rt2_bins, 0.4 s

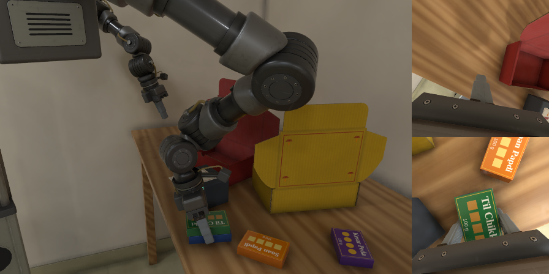R 291 -307 19, 26 -17 -95, -57 -82 0, 67. L 515 216 148, 30 -20 -93, -1 -98 20, 0. Base. Camera -111 -777 475, 61 72 -34, 76 -65 0

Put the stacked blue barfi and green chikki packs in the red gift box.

0 128 128 128 127 128 128 117 128 128 128 128 128 128 248 128 128 128
